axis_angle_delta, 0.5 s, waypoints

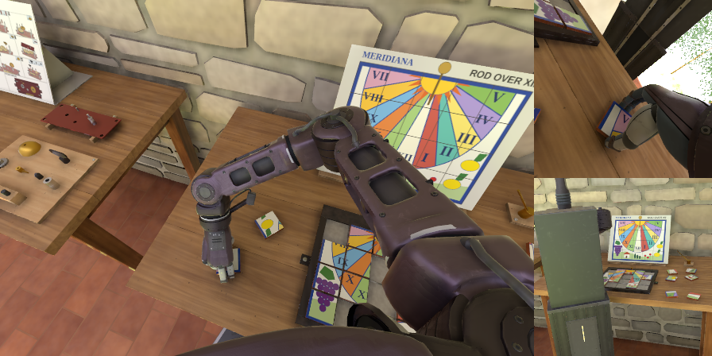R 294 43 853, -1 0 -100, -99 10 1, 52, tips 13 6 105, 20 71 106, 5 70 106, -8 34 53, -18 33 48. Base. Camera 121 -15 1431, 55 -11 -83, -19 -98 0

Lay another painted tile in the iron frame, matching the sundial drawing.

position: -0.1 -0.2 2.3; rotation: 0.04 0.14 -0.99 0.5; gripper: 3.7; thumb: 0.0 0.9 0.0; index: 0.0 -0.5 0.0; middle: 0.0 -0.5 -0.1; ring: 0.0 0.0 -0.4; little: 0.0 0.0 -0.3
